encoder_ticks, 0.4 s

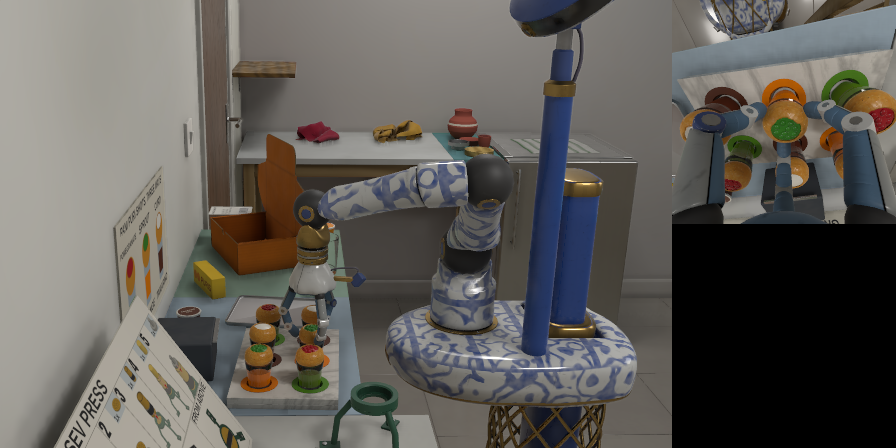R joints -91 50 -90 118 54 73 -71, 395 174 87, 0 1 -100, 65 76 0, 47, tips 0 -30 146, 28 17 146, -28 16 146. Torso joints 573. Base. Camera 418 1578 747, -5 -95 -30, -100 4 1
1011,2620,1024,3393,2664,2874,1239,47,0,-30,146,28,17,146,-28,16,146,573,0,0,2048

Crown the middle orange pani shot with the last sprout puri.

1011,2620,1023,3394,2664,2874,1238,48,0,-31,147,29,17,146,-29,16,146,573,0,0,2048
